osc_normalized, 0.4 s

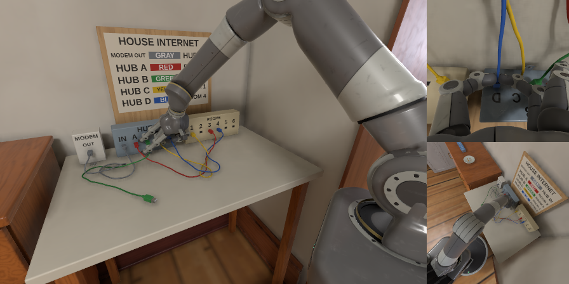R 781 -99 865, 47 -16 -87, 38 92 4, 2, tips 0 -14 156, 30 117 164, 0 11 159, -30 115 165. Base. Camera 164 402 1223, 55 -72 -42, -79 -61 1

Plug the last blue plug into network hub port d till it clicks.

[-0.101, 0.059, 0.092, -0.001, -0.002, -0.008, 0.55, 0.000, -0.066, 0.005, 0.000, 0.033, -0.028, 0.000, 0.077, 0.011, 0.000, 0.030, -0.029, 0.002, 0.000, -0.002]
